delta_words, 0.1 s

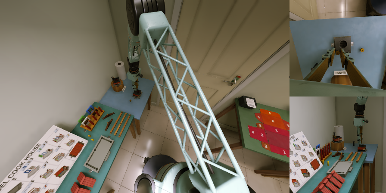R -98 858 716, 0 100 0, -52 0 -85, 25. Camera 944, 0 82 57, 100 0 0

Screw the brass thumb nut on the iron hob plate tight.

R left 3 up 1 away 2 tipaway 0
